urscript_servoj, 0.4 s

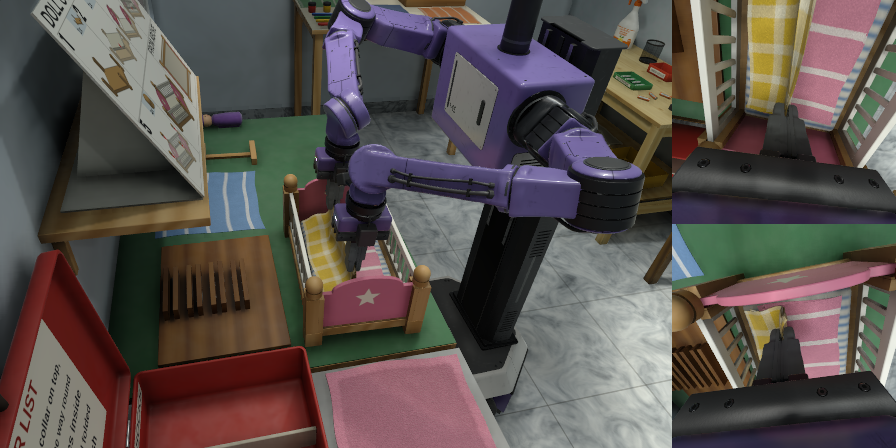R joints 107 0 73 83 -48 -90 19, 462 96 129, 8 0 -100, -99 6 -8, 3. L joints 125 64 51 115 71 89 -74, 473 286 129, 8 0 -100, -99 6 -8, 3. Torso joints 674. Base. Camera 720 944 793, -23 -74 -63, -96 26 5
servoj([1.8726, 0.0007, 1.2753, 1.4470, -0.8448, -1.5671, 0.3294]) # right
rq_move(247) # right
servoj([2.1885, 1.1147, 0.8903, 2.0044, 1.2433, 1.5549, -1.2928]) # left
rq_move(247) # left
set_torso([0.674])
set_base([0.000, 0.000, 0.0000])

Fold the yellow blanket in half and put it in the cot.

servoj([1.8604, 0.0055, 1.2779, 1.4918, -0.8916, -1.5545, 0.3778]) # right
rq_move(255) # right
servoj([2.1861, 1.1506, 0.8775, 2.0484, 1.2128, 1.5312, -1.2627]) # left
rq_move(246) # left
set_base([0.000, 0.000, -0.0001])
